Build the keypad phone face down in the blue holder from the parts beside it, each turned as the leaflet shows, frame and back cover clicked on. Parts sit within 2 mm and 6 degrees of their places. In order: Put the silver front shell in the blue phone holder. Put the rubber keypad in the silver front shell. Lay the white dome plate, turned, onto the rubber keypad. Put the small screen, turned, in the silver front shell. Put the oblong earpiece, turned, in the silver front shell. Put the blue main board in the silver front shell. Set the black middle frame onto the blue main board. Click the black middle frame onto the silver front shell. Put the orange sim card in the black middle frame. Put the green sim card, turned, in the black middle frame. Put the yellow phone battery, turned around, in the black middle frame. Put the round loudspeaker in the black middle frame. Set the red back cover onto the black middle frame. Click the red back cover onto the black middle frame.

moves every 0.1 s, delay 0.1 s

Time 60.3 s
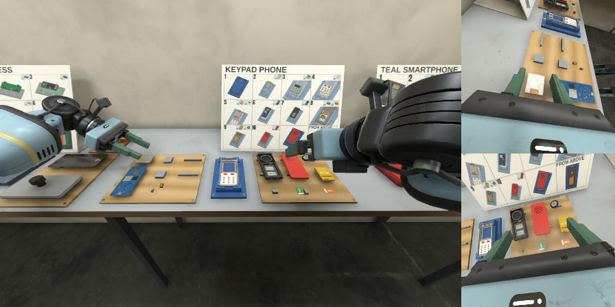C536 R545557322501567574600500499110e611558272 L429575350582557498499499400050e381552274 E500535

hold
hold
L500505500500500500497
L499510500
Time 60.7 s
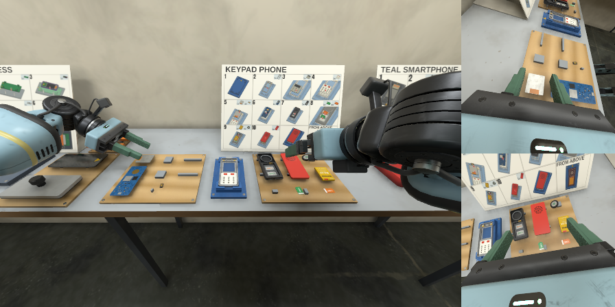C536 R545557322501567574600500499110e611558272 L429575350582557498499499400050e381551274 E500535

L499512500
L500509500
L500507500
L500504500
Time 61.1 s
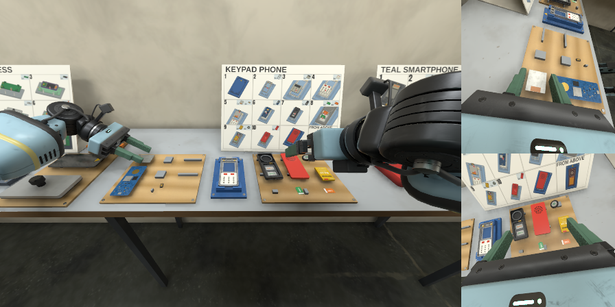C536 R545557322501567574600500499110e611558272 L429579350582557498499499400047e381553274 E500535

L500502501
hold
L500500500
hold
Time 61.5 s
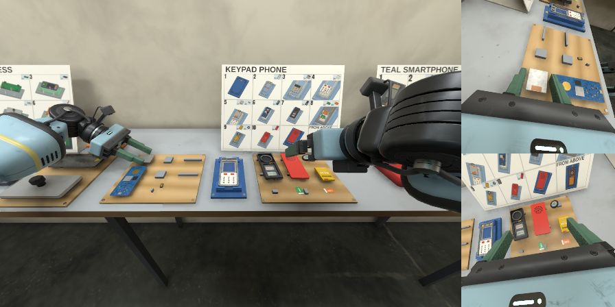C536 R545557322501567574600500499110e611558272 L429580350582557498499499400047e381554274 E500535

L500500500500499501490
hold
L500500500500500500500
hold
hold
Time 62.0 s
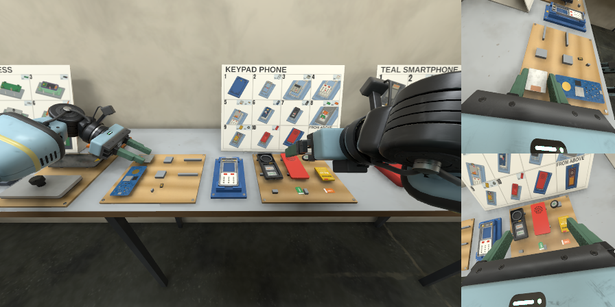C536 R545557322501567574600500499110e611558272 L429580350582557499499499400039e380553274 E500535

hold
L503494499500499500500
L508488499500497500500
L518487498500491500500
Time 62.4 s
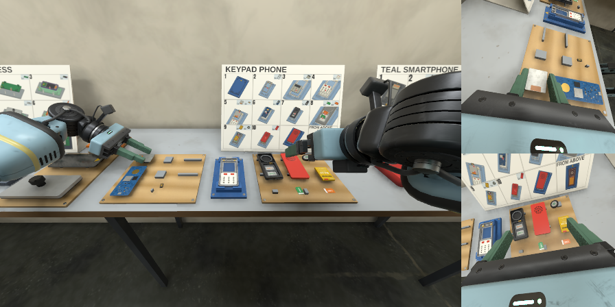C536 R545557322501567574600500499110e611558272 L430578349582557500501499400039e379553273 E500535

L529490496500485500500
L535493494500480500500
L537495494500477500500
L537496494500475500500
